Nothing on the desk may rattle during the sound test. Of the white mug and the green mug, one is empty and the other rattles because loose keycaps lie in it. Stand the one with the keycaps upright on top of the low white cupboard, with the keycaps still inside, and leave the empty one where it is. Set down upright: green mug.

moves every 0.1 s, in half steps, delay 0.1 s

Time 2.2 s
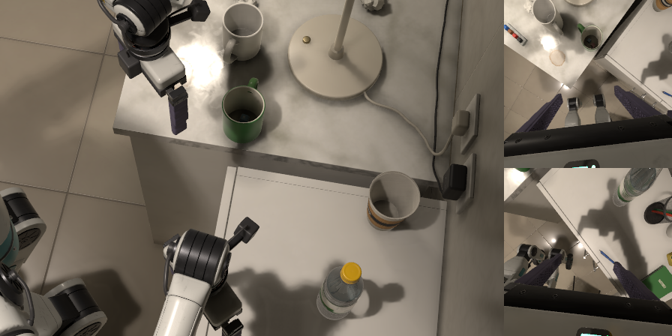C567 R493823325500600500558500418128e465765256 L472810409500600500558500418128e410748451

hold
L508502503502500498500
L521508509503500496500
L540514515505500493500
L559520523507500491500
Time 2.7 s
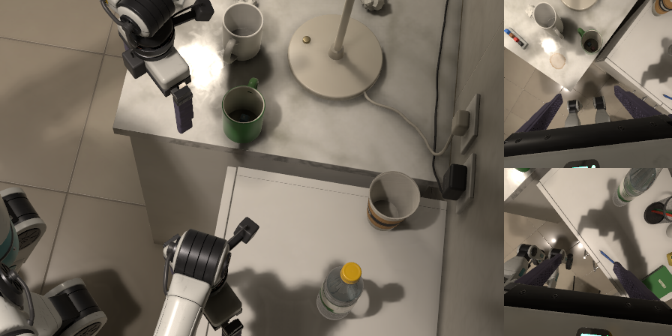C567 R493823325500600500558500418128e465765256 L476811410502600502558500419128e411748451

L576526529508500487500
L585528532510500485500
L587532535512500482500
L589536535512500482500
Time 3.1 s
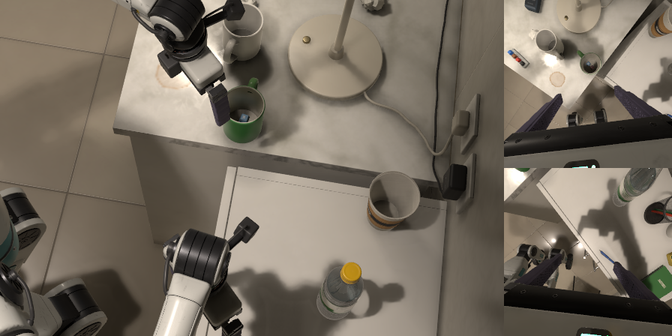C567 R493823325500600500558500418128e465765256 L493817417511599509558500419128e416753444

L581536534510500483500
L570536530510500485500
L553532524508500487500
L534524516507502491500
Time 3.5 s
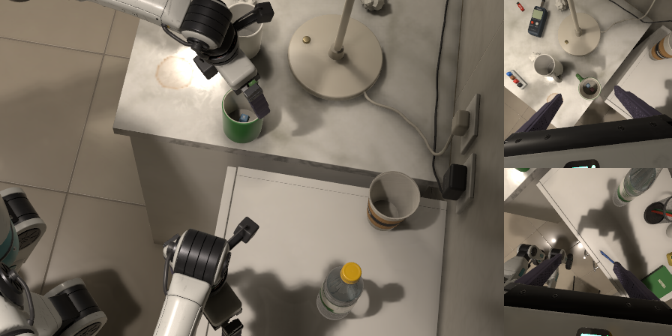C567 R493823325500600500558500418128e465765256 L509825424522596516558500419128e422761436

L517514510503502494500
L506506503
hold
hold
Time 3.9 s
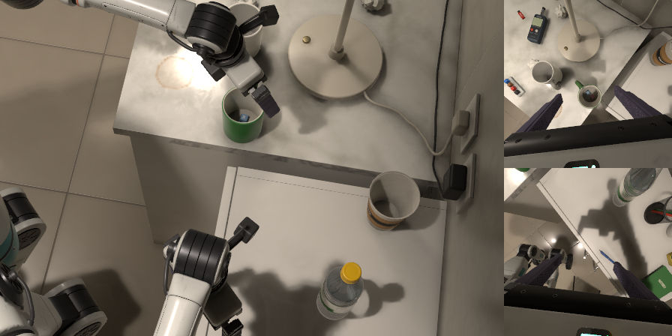C567 R493823325500600500558500418128e465765256 L512828426525595518557500418128e423763435

L502502500502498498500
L504514501507498491500
L504528503514500482500
L504540503517500476500
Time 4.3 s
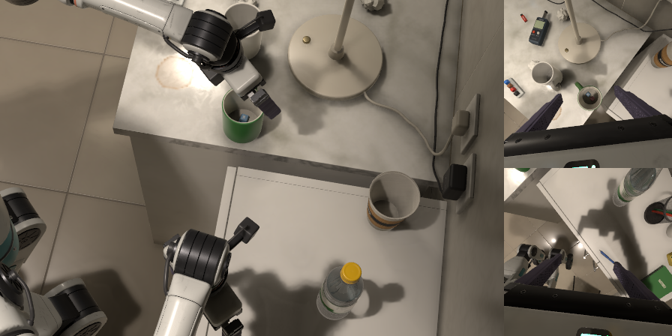C567 R493823325500600500558500418128e465765256 L513830426530593522558500419128e422763436

L504544503519500471500
L504546503520500469500
L505546505520500469500
L504546503521500471500e507520493
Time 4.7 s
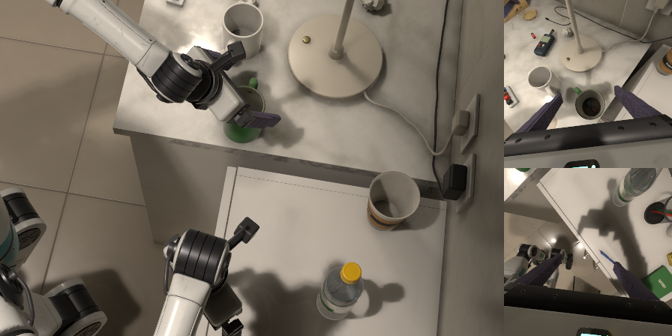C567 R493823325500600500558500418128e465765256 L514840427549580535558500419128e421762441

L504546501521500473500e508542497
L504546501517500476500e510560499
L502544500512500480500e508560499
L500538500507500489500e502552504
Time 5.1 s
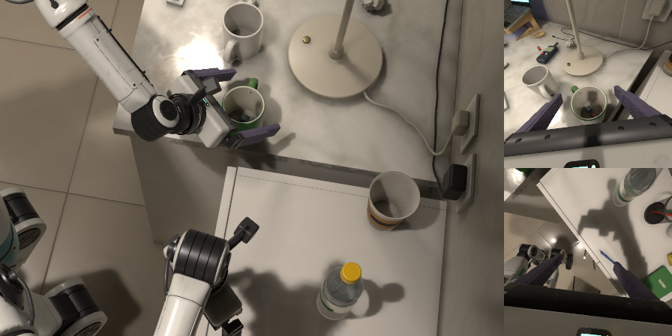C567 R493823325500600500558500418128e465765256 L515851427563563545558500419128e422770440

L500530500e500538504
L500518502e500516500
hold
hold
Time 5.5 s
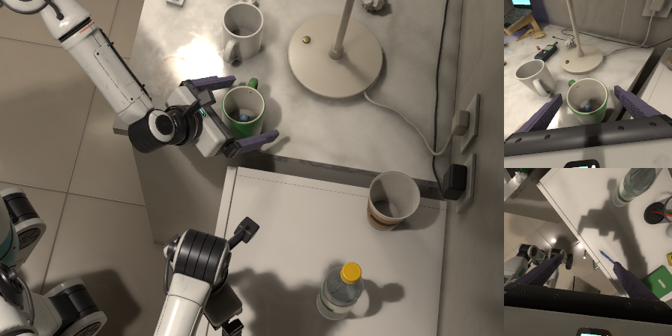C567 R493823325500600500558500418128e465765256 L515856427565560546558500419128e423778440

L500500500500500500460
L500500500500500500460
L500500500500500500460
L500500500500500500460
L500500500500500500460
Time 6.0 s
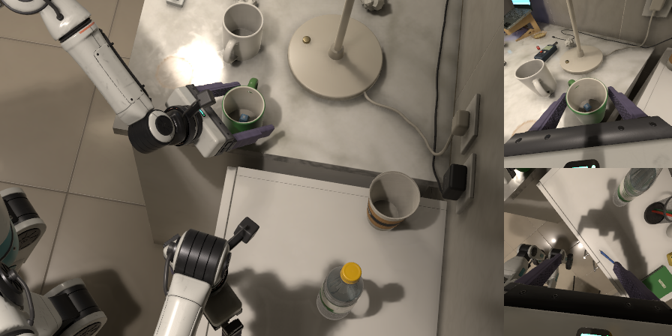C567 R493823325500600500558500418128e465765256 L515856427565560546558500419088e423778440

L500500500500500500460
L500498500500500502490
L500486500500500502490
L500472500500500500490
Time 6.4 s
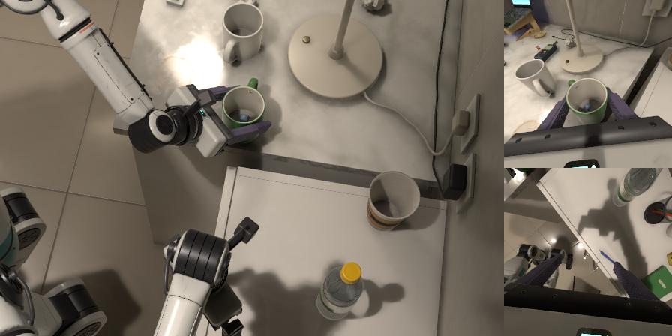C567 R493823325500600500558500418128e465765256 L515856427565561546558500419079e423778440

L500454502
L500446500
L500454500
L500470500
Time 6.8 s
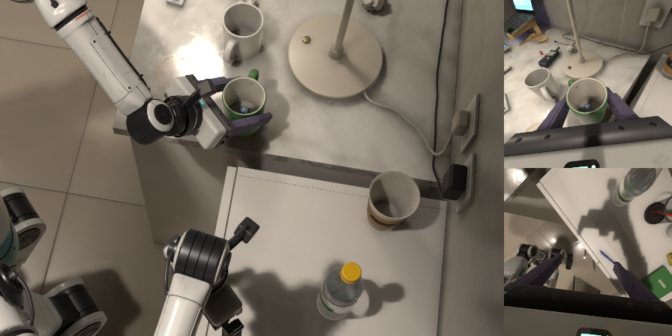C567 R493823325500600500558500418128e465765256 L515847427565560546558500418079e422773442

L500484500
hold
hold
L500498500
L502498498500502500500
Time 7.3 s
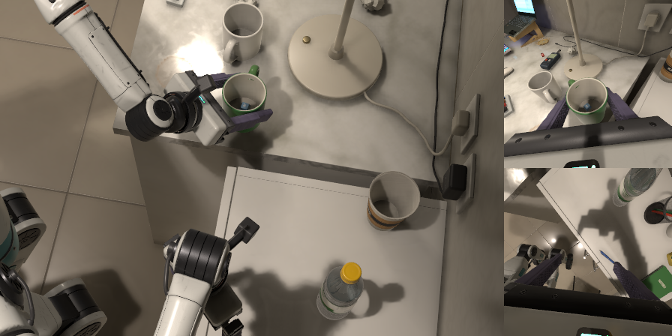C567 R493823325500600500558500418128e465765256 L515844427565560546558500419079e422770442

L506498483500510500500
L512498464500518500500
L517498445500526500500
L522498433500534500500
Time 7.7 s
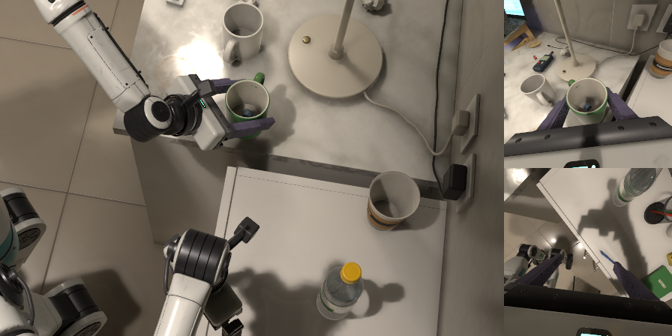C567 R493823325500600500558500418128e465765256 L517844422569561540550500413079e422770442

L523498429500538498500
L521498427500538498500
L521498425500538500500
L521498425500538500500
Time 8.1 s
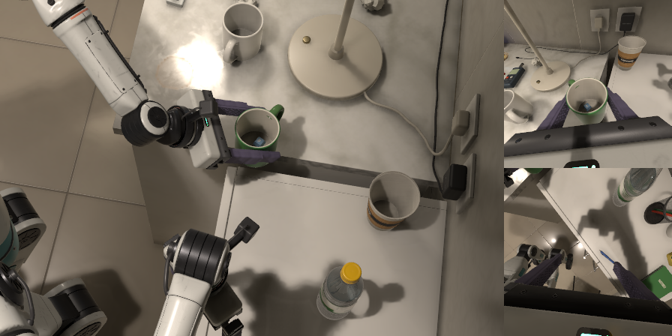C567 R493823325500600500558500418128e465765256 L522844406578560518523500403079e422770442

L521498427500538500500
L519500427500538500500
L519502427500536500500
L517508429500536500500e507532489
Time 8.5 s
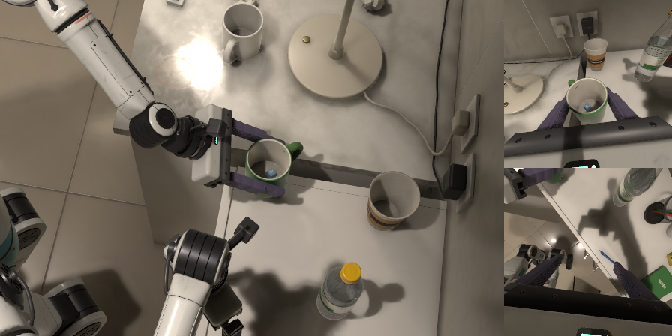C567 R493823325500600500558500418128e465765256 L527844389579561495493500400079e423771439

L512524438500534500500e503546496
L510538454498528498500e505548491
L506536471500516498500e503540490
L502530488e499532494
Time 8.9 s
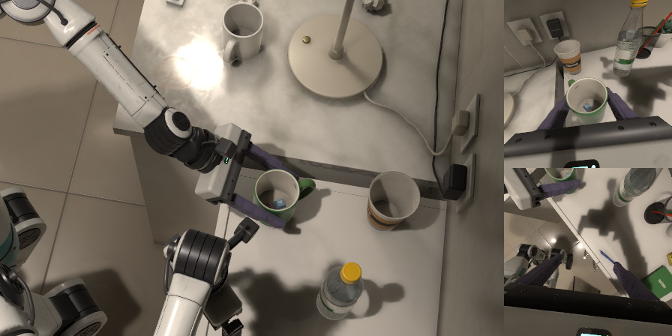C567 R493823325500600500558500418128e465765256 L530850377576560476470500404079e424779436

L500520498500500500500e500524498
L498516500e500520500
L500508502e498512502
hold
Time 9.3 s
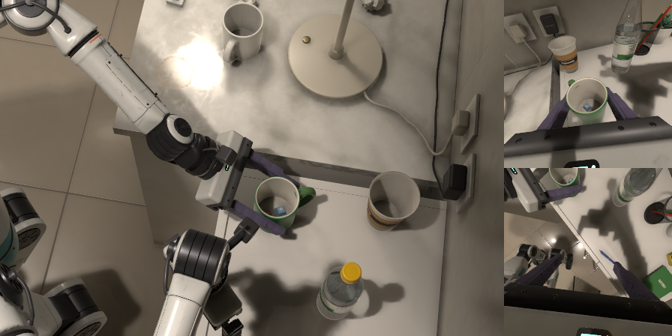C567 R493823325500600500558500418128e465765256 L530854376576560475469500405079e424784435

hold
hold
L500508500500500502540
L500508500500500502540
L498508500500500500540
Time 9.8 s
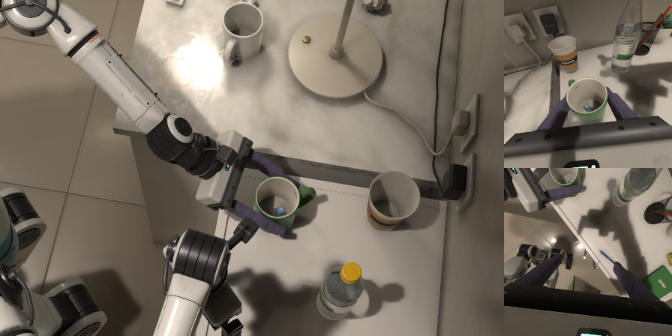C567 R493823325500600500558500418128e465765256 L530854376576560475469500405079e424785435

L498508500500500500540
L500508500500500502540
L500502500500500502526
hold
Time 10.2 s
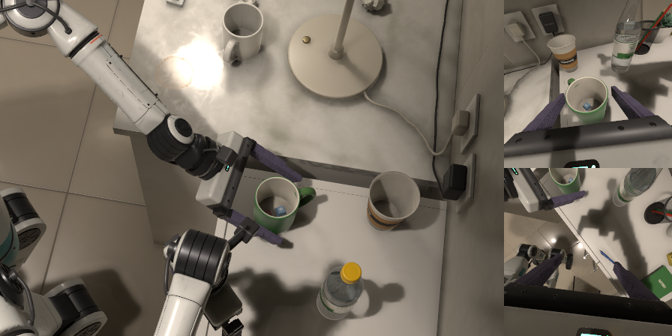C567 R493823325500600500558500418128e465765256 L530855376576560475469500405119e424785435

hold
hold
hold
L494492503
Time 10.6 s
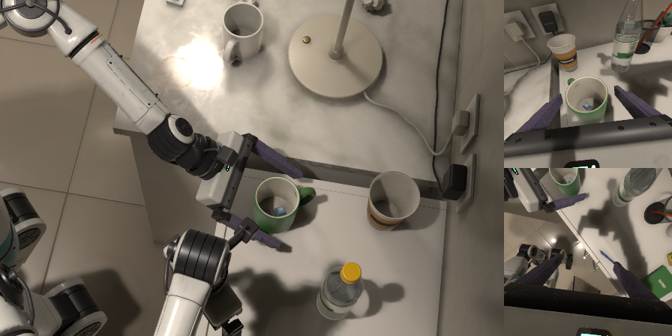C567 R493823325500600500558500418128e465765256 L530855376576561475469500405128e424785435

L487478506
L475460509
L461440511
L454428516
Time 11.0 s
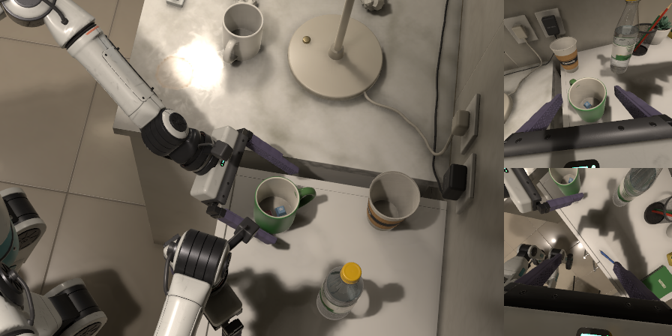C567 R493823325500600500558500418128e465765256 L527850377576560475469500405128e423781440

L450422516500500500500
L450422516
L451426514
L459438513
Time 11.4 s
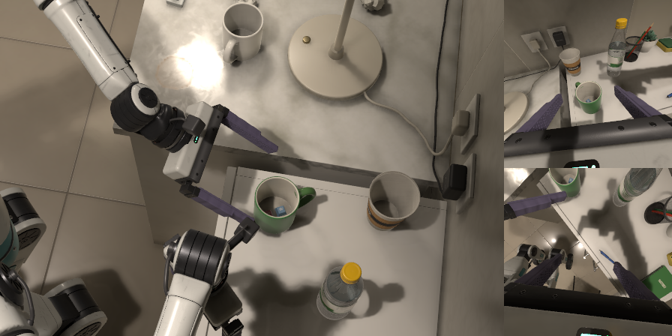C567 R493823325500600500558500418128e465765256 L516833381576560476470500405128e418769451

L471456510
L482474504
hold
hold
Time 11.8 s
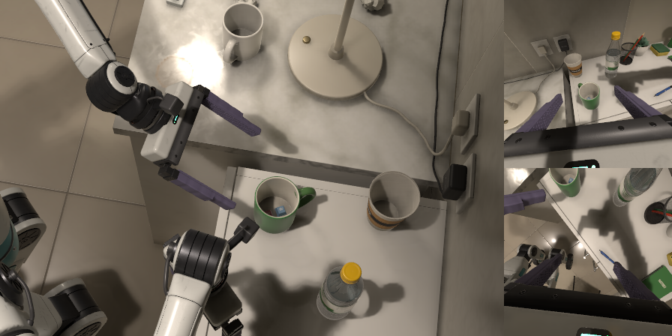C567 R493823325500600500558500418128e465765256 L509823383576560476469500405128e413760456

hold
hold
hold
hold
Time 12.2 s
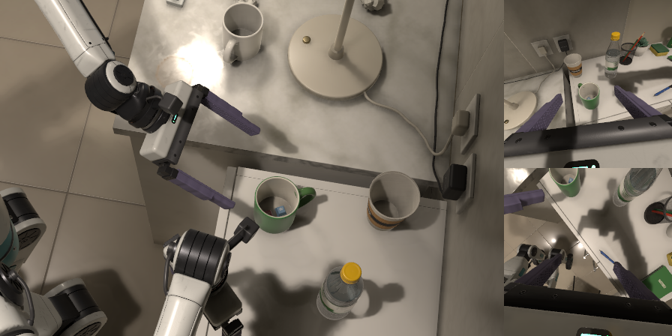C567 R493823325500600500558500418128e465765256 L509822383576560475469500405128e413760456

hold
hold
hold
hold
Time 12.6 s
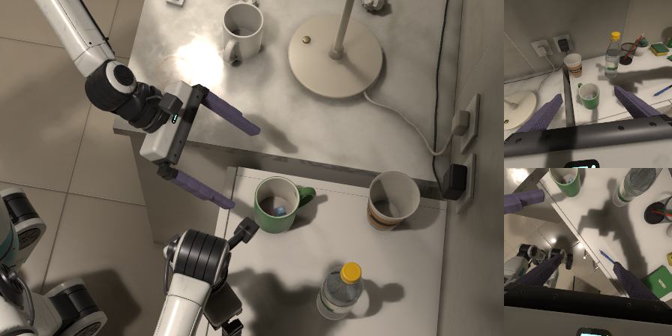C567 R493823325500600500558500418128e465765256 L509823383576560475469500405128e413760456

done
